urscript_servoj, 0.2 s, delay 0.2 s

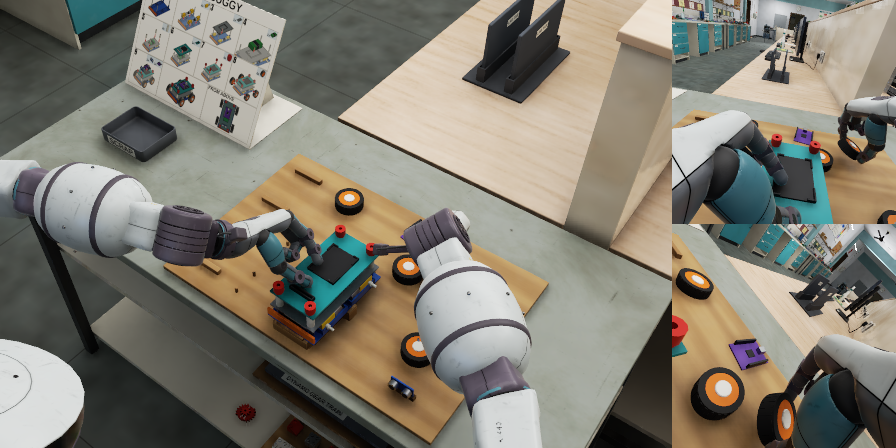R joints 138 40 -97 89 65 -55 34, 959 -152 836, 16 -12 -98, 92 37 11, 33, tips 22 21 153, 22 94 155, 9 56 78. L joints 132 50 -88 125 46 -63 119, 763 24 886, 23 -62 -75, -95 -32 -2, 15, tips 22 -33 153, 23 -84 154, 9 -54 93. Torso joints 199. Base. Camera 111 -545 1905, 54 42 -72, 61 -79 0
servoj([2.4150, 0.7001, -1.6977, 1.5492, 1.1314, -0.9575, 0.5951]) # right
rq_move(183) # right
set_thumb([0.022, 0.021, 0.153]) # right
set_index([0.022, 0.094, 0.155]) # right
set_middle([0.009, 0.056, 0.078]) # right
servoj([2.3054, 0.8772, -1.5306, 2.1875, 0.8055, -1.0917, 2.0764]) # left
rq_move(222) # left
set_thumb([0.022, -0.033, 0.153]) # left
set_index([0.023, -0.084, 0.154]) # left
set_middle([0.009, -0.054, 0.093]) # left
set_torso([0.199])
set_base([0.000, 0.000, 0.0000])

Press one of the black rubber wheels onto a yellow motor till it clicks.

servoj([2.3113, 0.8270, -1.5817, 1.6382, 1.3174, -0.8130, 0.8019]) # right
rq_move(216) # right
set_thumb([0.025, 0.057, 0.144]) # right
set_index([0.027, 0.058, 0.145]) # right
servoj([2.2952, 0.8714, -1.5411, 2.1729, 0.8162, -1.0893, 2.0707]) # left
rq_move(210) # left
set_thumb([0.021, -0.033, 0.153]) # left
set_index([0.019, -0.095, 0.155]) # left
set_base([0.000, 0.000, -0.0001])
